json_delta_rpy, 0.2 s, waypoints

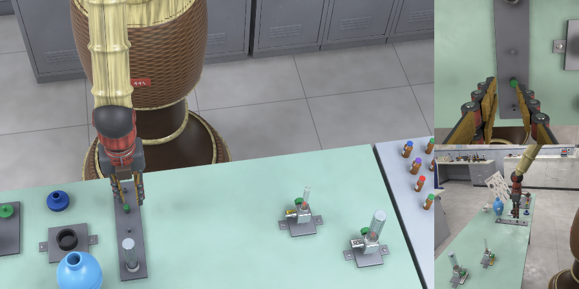R 587 -5 865, 0 1 -100, 13 -99 -1, 28. Camera 1432 159 2202, -59 2 -81, 3 100 0

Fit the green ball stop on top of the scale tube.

{"arm": {"position": {"x": -1.3, "y": -12.9, "z": -18.7}, "rotation": {"roll": -0.5, "pitch": -0.1, "yaw": 0.0}}}
